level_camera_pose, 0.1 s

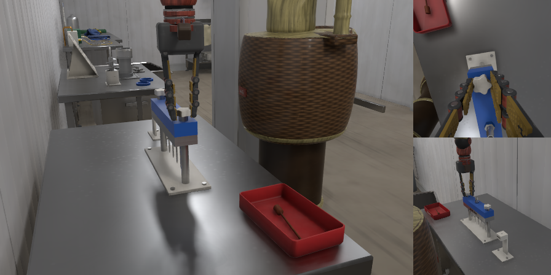R -55 205 802, 0 100 0, -98 0 -21, 31. Camera 389, -1 32 95, 100 2 0
R486551450500600500402500479031

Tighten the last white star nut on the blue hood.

R486551450500600500401500484022
